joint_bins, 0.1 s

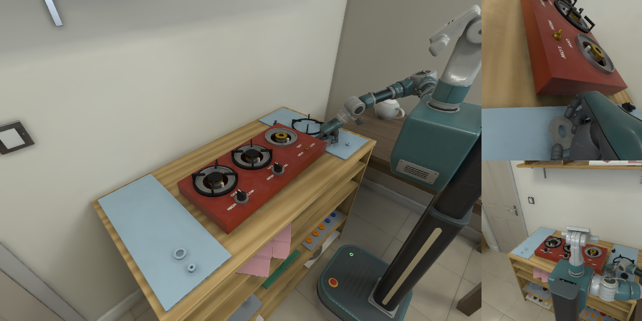R joints 79 73 -99 127 68 -40 11, 427 -151 860, 1 0 -100, 66 75 1, 28, tips 17 18 107, 16 77 108, 6 44 67, -9 40 59, -21 39 53. Torso joints 662. Base. Camera 15 862 1558, 57 -55 -61, -72 -69 -4

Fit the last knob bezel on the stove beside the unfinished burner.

129 128 129 128 129 127 128 34 128 128 128 128 128 128 128 128 128 128 128 128 128 128 128 128 128 128 128
